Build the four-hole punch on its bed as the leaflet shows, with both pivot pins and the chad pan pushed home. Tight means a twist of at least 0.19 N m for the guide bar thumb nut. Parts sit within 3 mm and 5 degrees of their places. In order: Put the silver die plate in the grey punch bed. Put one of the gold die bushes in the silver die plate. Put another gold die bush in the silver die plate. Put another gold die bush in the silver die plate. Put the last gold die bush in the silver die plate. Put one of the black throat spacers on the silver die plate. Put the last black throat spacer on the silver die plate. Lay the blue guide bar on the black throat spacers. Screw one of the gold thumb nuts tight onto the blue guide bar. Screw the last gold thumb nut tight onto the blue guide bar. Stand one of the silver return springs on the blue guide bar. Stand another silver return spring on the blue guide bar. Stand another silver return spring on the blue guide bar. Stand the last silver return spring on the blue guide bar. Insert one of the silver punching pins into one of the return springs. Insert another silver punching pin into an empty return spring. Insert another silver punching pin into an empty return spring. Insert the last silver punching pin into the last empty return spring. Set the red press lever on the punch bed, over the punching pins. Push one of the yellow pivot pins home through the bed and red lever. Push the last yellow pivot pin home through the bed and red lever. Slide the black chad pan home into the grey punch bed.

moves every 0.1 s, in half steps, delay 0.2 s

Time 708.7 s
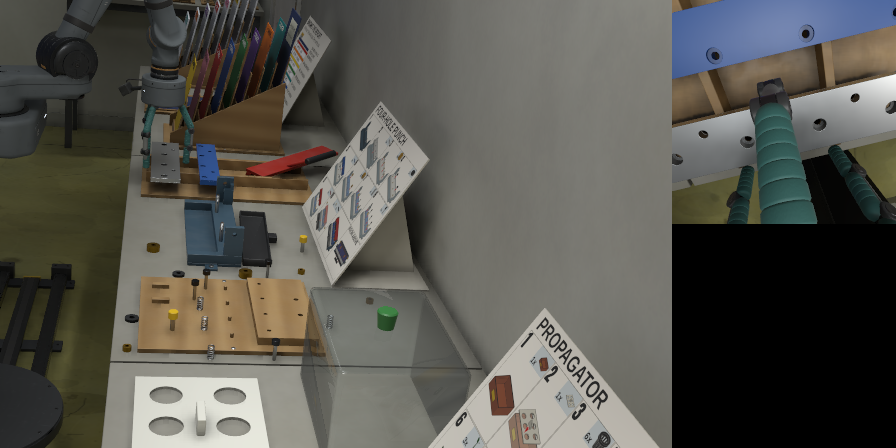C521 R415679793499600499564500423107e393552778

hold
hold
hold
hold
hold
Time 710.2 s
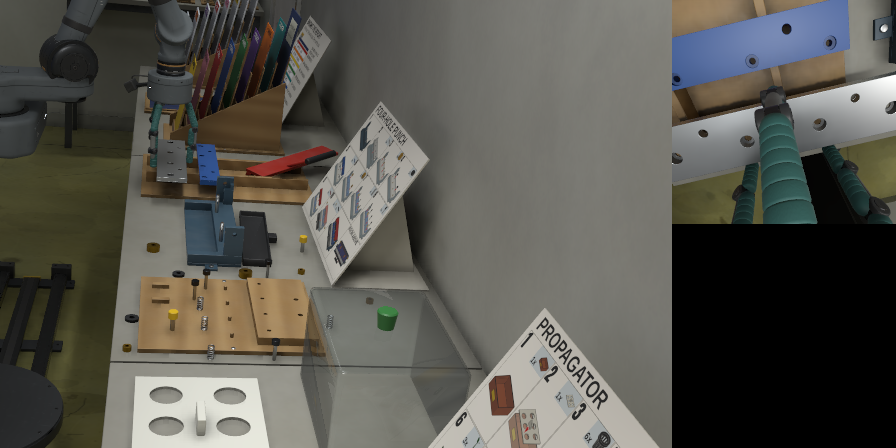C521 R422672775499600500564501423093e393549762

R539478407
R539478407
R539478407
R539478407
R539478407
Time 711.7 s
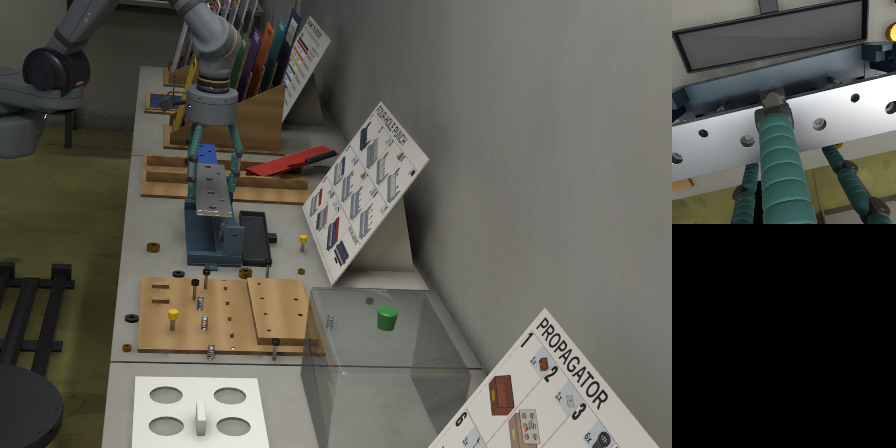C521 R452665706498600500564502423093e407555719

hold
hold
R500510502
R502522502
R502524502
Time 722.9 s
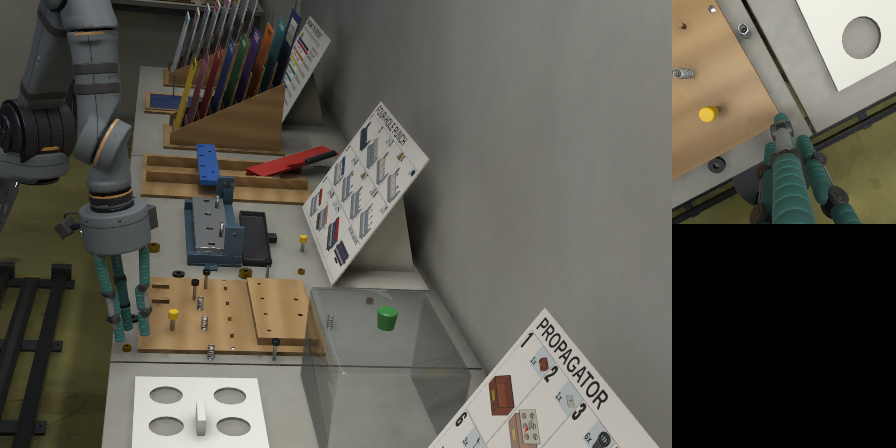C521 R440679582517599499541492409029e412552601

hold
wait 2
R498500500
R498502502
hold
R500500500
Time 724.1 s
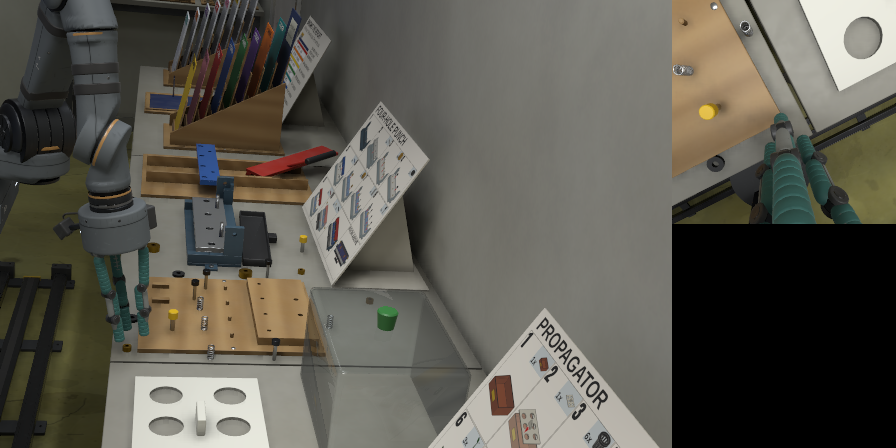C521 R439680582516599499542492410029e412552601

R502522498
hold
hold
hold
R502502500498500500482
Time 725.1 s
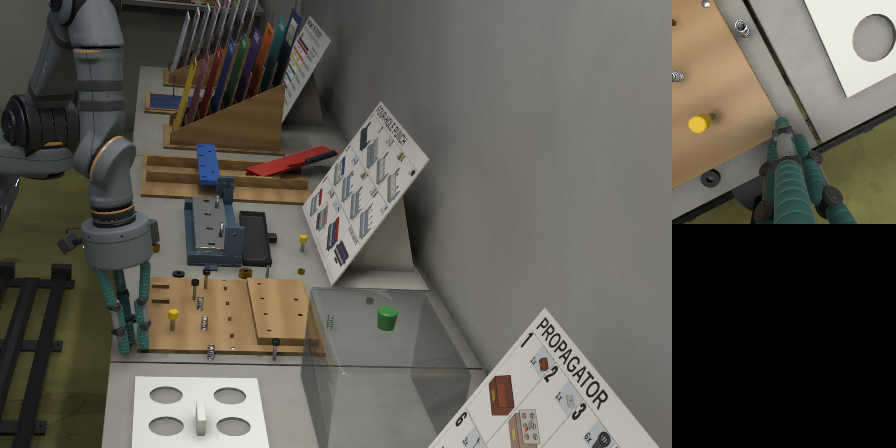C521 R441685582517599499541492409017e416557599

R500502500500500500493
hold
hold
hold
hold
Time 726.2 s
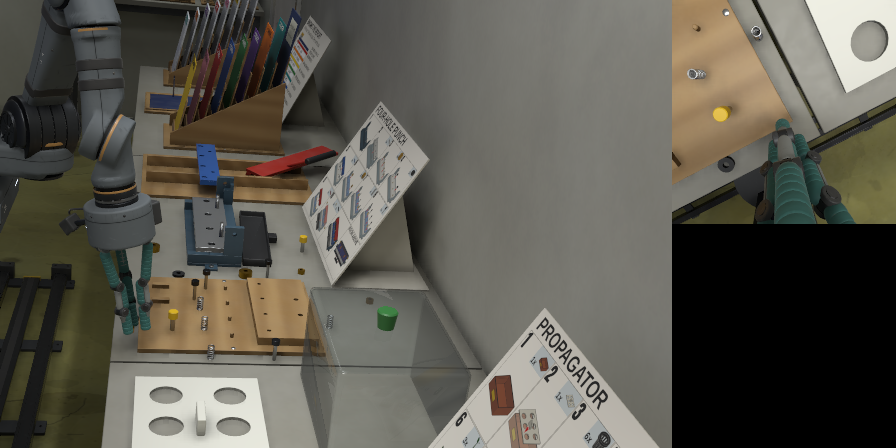C521 R442676588518598499541492409016e410550614

R522482602e486498595
R522480602e483500591
R522480604e477500586
R522480604e480502577
R524482604e481500569
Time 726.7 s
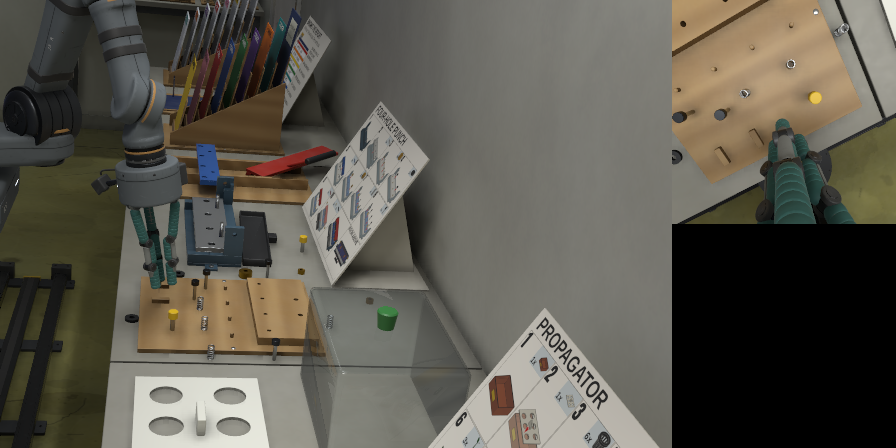C521 R447670614517599498541492409016e406549635

R524482602
R524480604502500500500
R524480604
R524480604
R524482602
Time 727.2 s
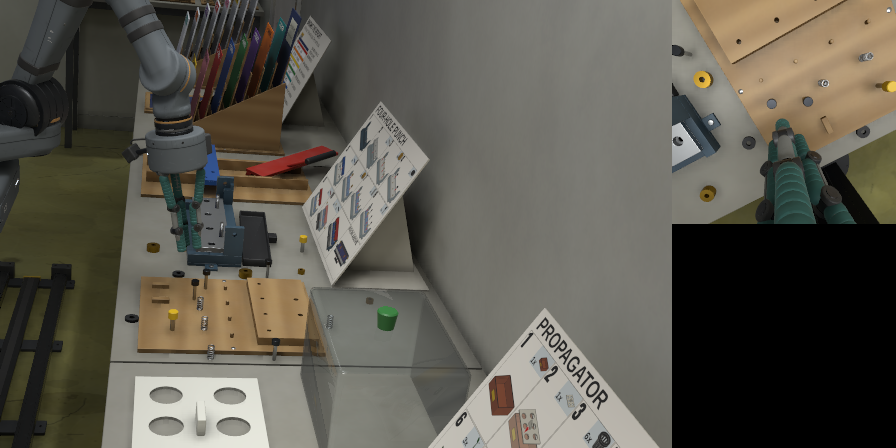C521 R454664645516599498541491409016e401549656

R522486602
R522494598
R518524580
R512554555
R508562529
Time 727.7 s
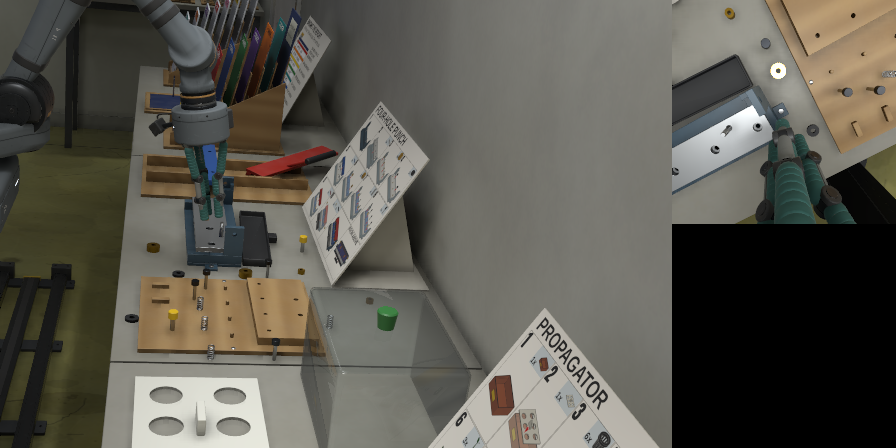C521 R460661672516599497541491409016e403552669

R503554508
R498532498
hold
hold
hold
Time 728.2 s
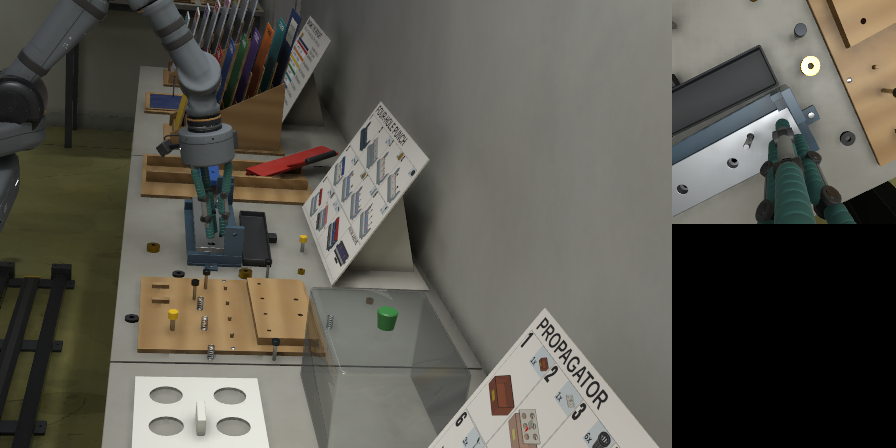C521 R461674678517599498541491409016e410557672

hold
hold
R502500498
hold
R502500498
hold
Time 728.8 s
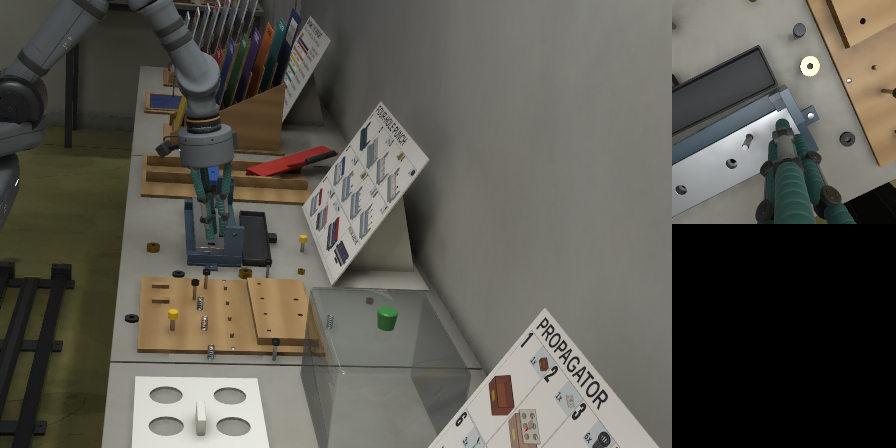C521 R461674677517599498541492409016e410557671

hold
hold
R500510502
R500520502
R502518502498500500500
R500512500
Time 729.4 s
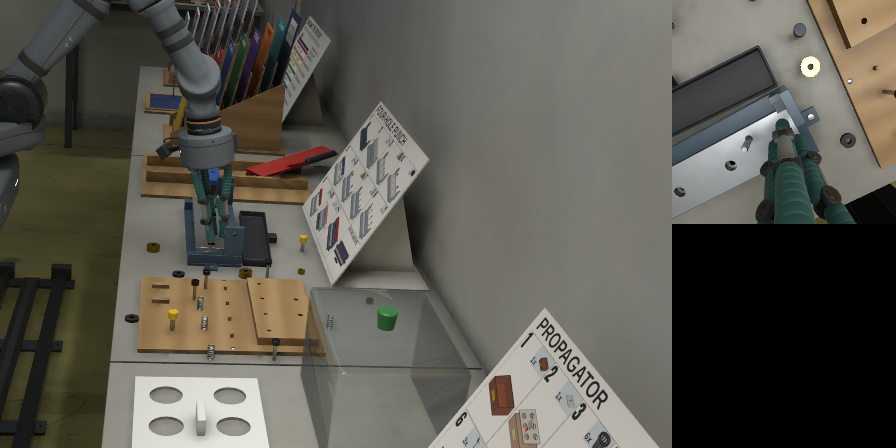C521 R462675677517599498541492409016e410557672

hold
hold
R500504500
R500502502
hold
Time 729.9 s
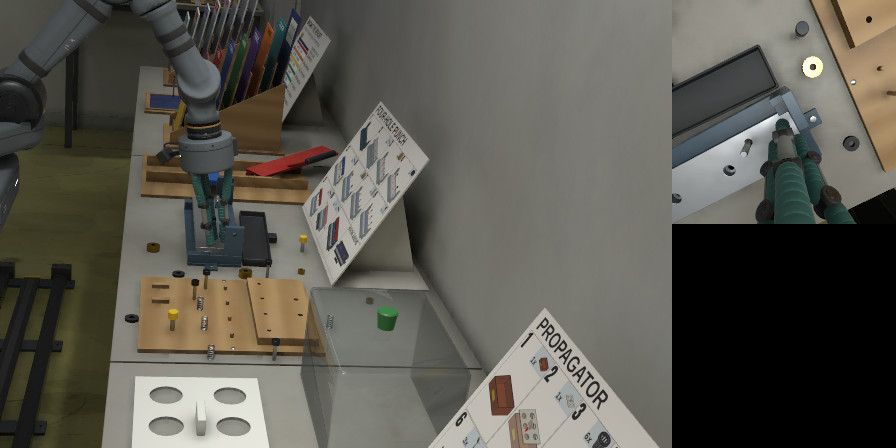C521 R462677678517599498541491409016e412558672

R500502502
hold
hold
R500502498
hold
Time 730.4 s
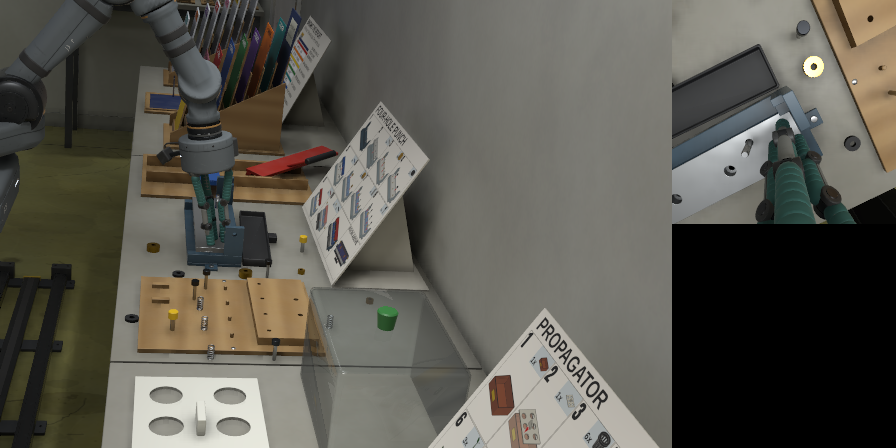C521 R462677678517599497541491409016e412559673

hold
hold
R500500500500500500510
R500500500500500500508
hold
hold
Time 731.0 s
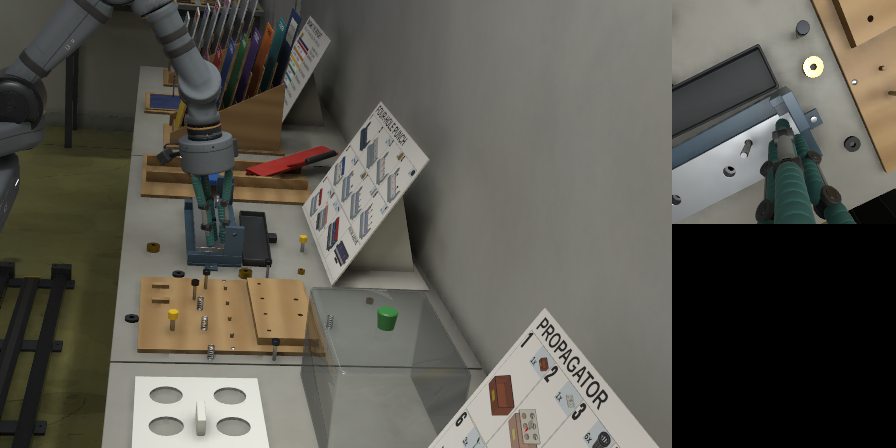C521 R462678678517599498541491409018e412559672

hold
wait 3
R500480500
R500458500
R500438496
R505428490500504500500
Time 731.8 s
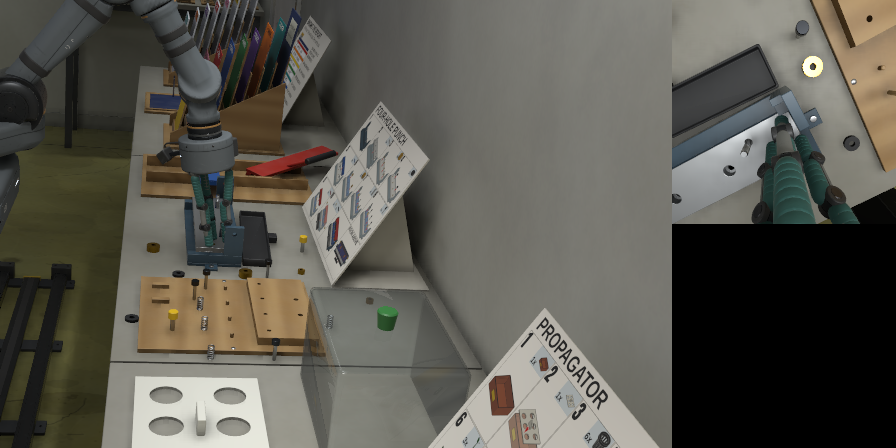C521 R462676678517599498541491409024e411558672

R519436465500516500500
R535456441500526502500
R546486423500534502500
R549510418500536500500
R547520415500536500500
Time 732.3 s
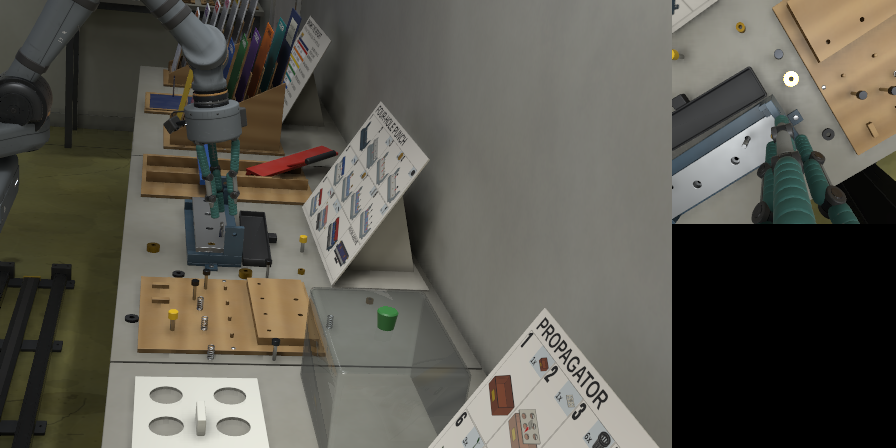C521 R467659668516599495528491404024e408553665

R547518415500536500500
R549518414500538500500
R549518416500538498500
R547518417498536498500e545532465
R547518417498536498500
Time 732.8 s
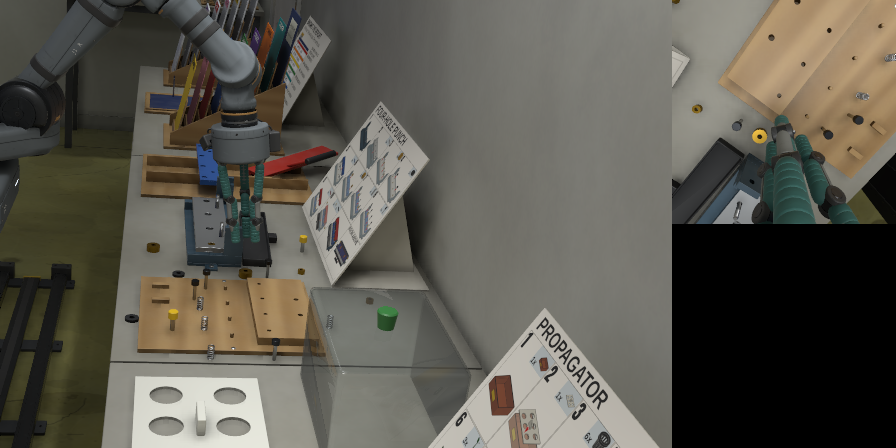C521 R480665645513599490493491401024e423559655

R547518417500536498500
R549518416500536498500
R547518415498536498500
R546518419498536498500
R547518417500536498500
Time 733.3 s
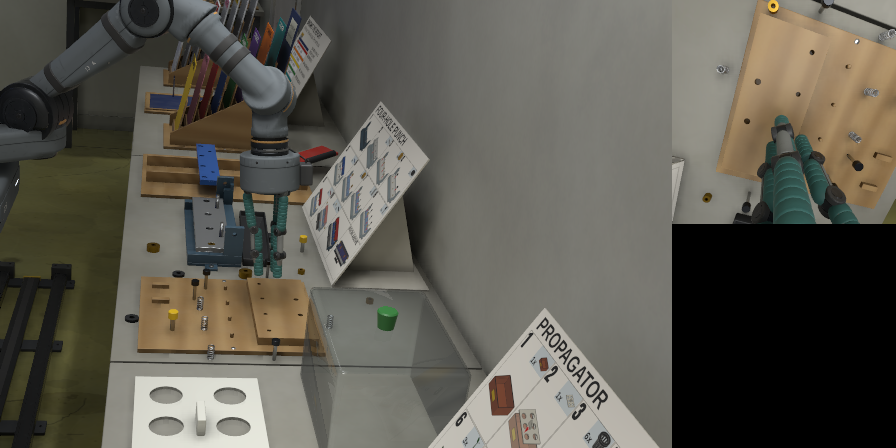C521 R492669625509599487462491408024e434567645

R547518417500536498500
R547518415500536498500
R544518423500534498500
R535522437498526498500
R525522458498516498500
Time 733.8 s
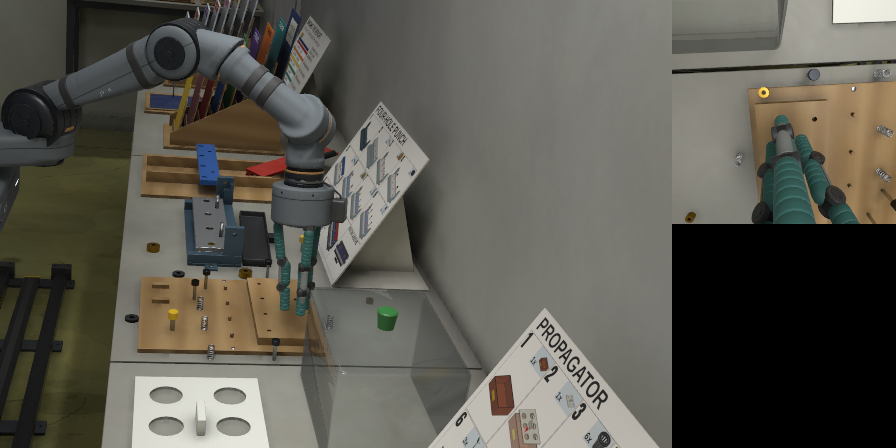C521 R506675600503599484430490429024e451584626

R514514481500508498500
R504504494
hold
hold
hold
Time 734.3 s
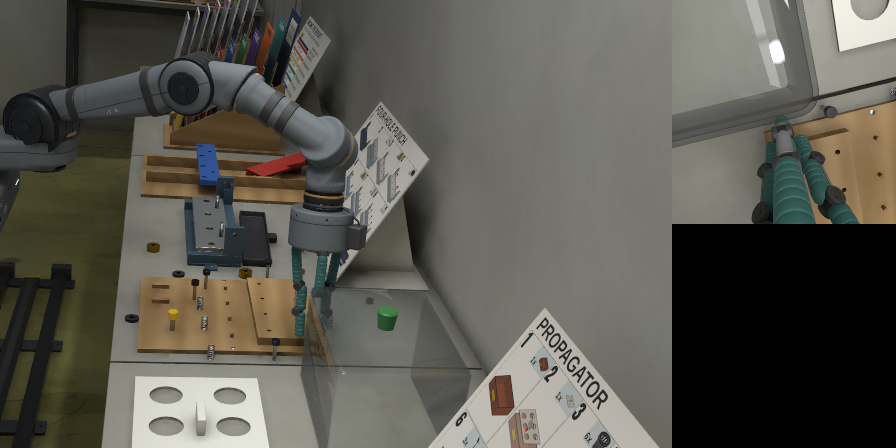C521 R510678592501599483423490437024e454589621

hold
R504514498
R508526499
R508528497
R504522496
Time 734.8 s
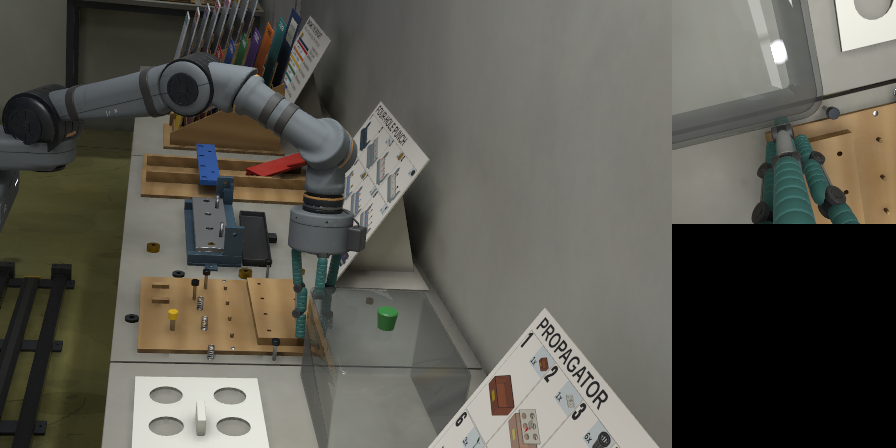C521 R511680592502599483423491437024e455590621

R500512498
hold
hold
R500498500498500500487
hold
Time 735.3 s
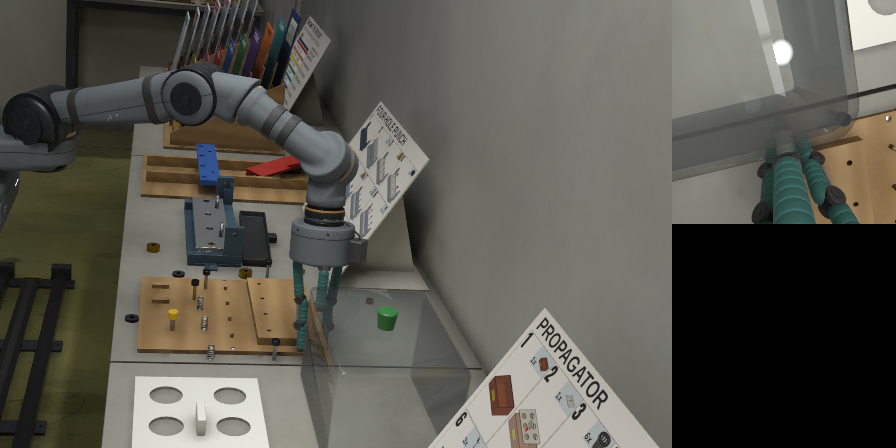C521 R511684591502599483423491437024e456593620

hold
hold
hold
hold
R500500500500500500493
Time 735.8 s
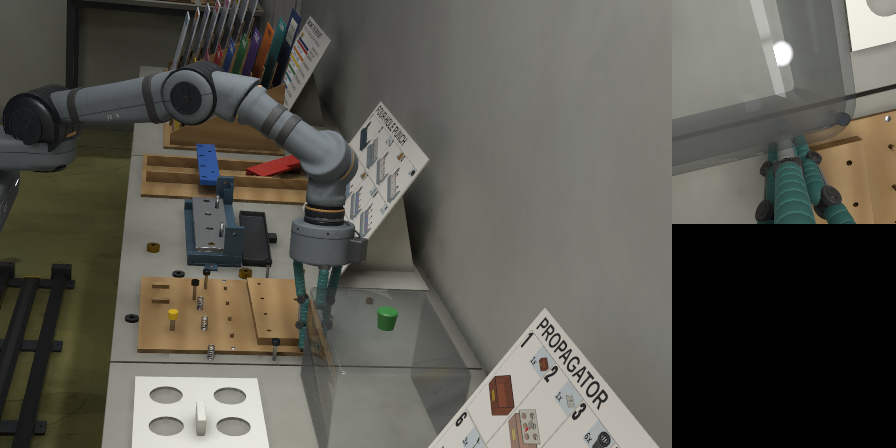C521 R511684591502598482423490437016e456593621

hold
hold
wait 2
R500474504500498500500
R495446510500496500500
R481434535500488500504
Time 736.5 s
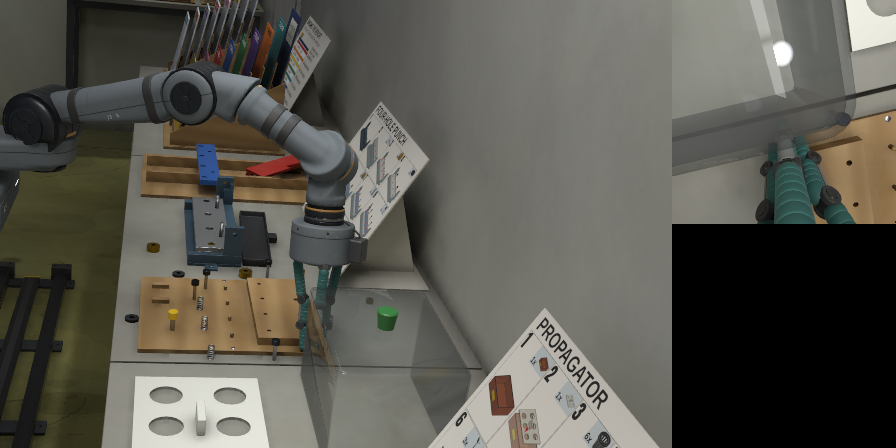C521 R511684591502598482423490437016e456593621

R467440560502480500500
R460458581500472502500
R455480591500468502500
R452490595500466502500e450458570
R450490594500466502500
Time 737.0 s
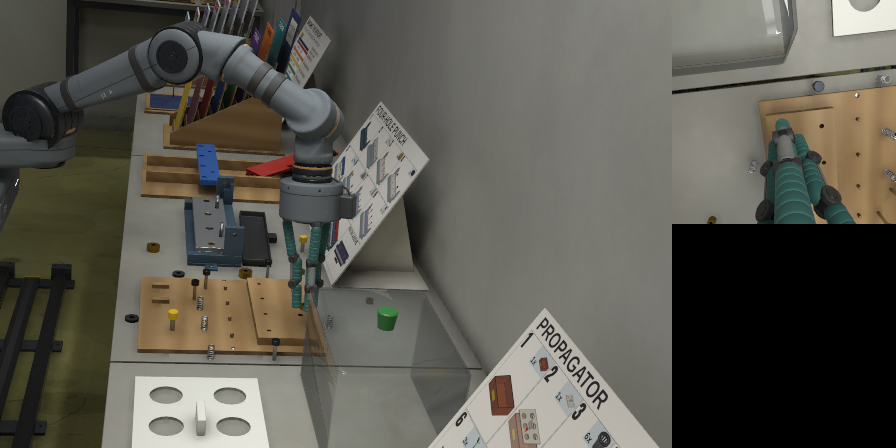C521 R504669606506598483435491424016e444575634

R450488596500468502500
R452490595500468502500
R454490595500466502500
R452490595500466502500
R452488595500468502500
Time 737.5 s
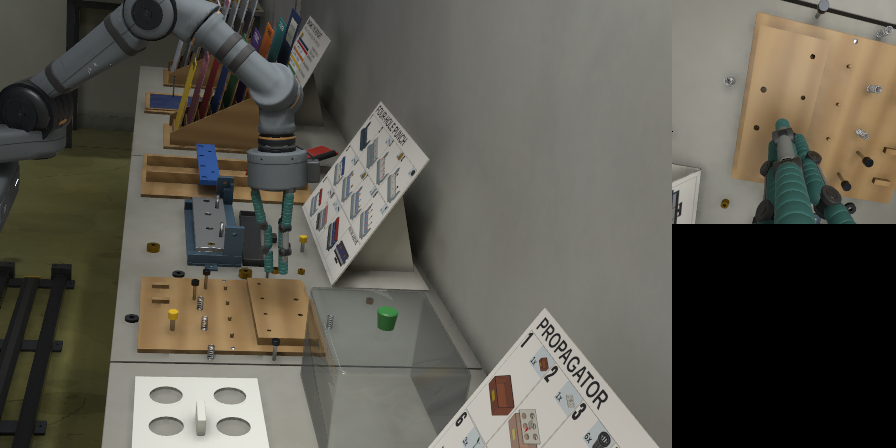C521 R493667629511598486460491409016e432566648

R452488595500468502500
R452490595502466502500
R452490595502466502500
R452490595500468502500
R452490597500468502500
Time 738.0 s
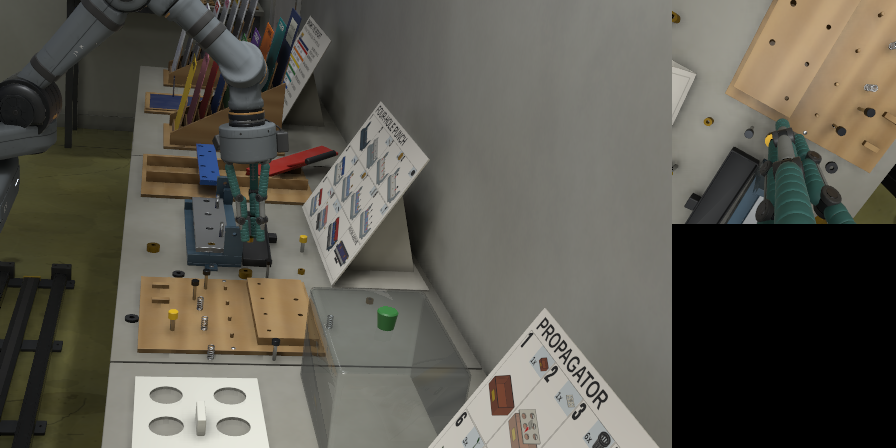C521 R480664655514598490491491401016e419559662

R452490595500466502500
R452490595500466502500
R455494593502468500500
R455504589502470500500
R466532570500474500500
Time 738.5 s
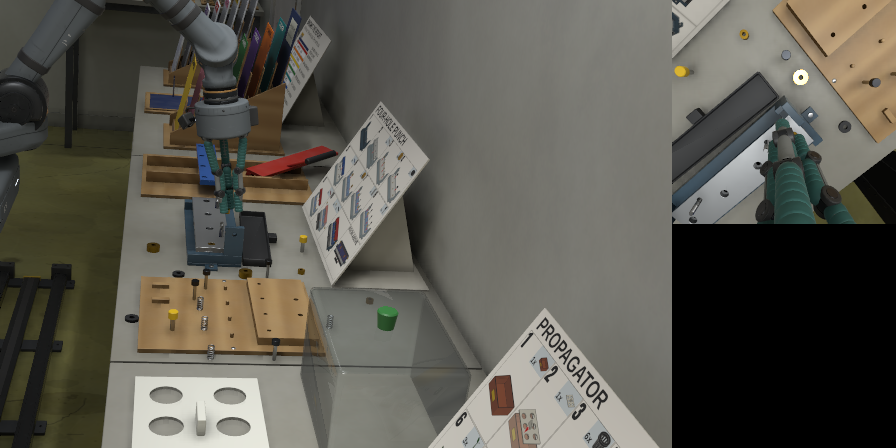C521 R466661681516598494522490403016e406554673

R476558548500482502500
R490564525
R497554508502498500500
R498532498
hold
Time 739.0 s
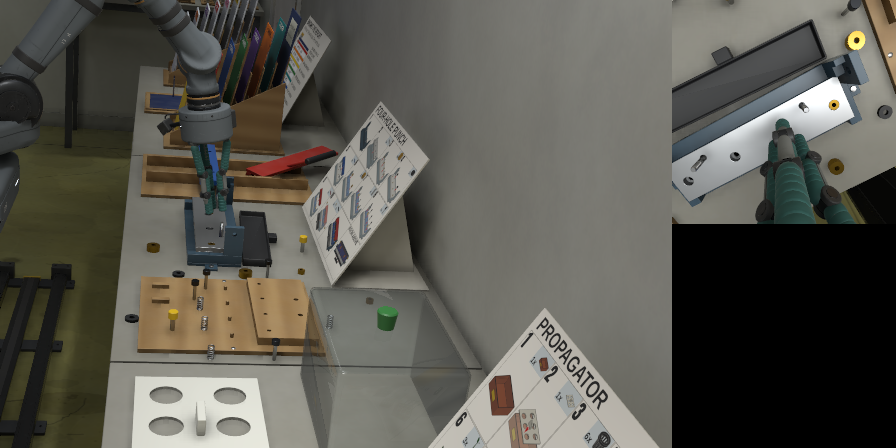C521 R458671697516599497541490409016e405558682

hold
hold
R504508500
R506516500
R504516500
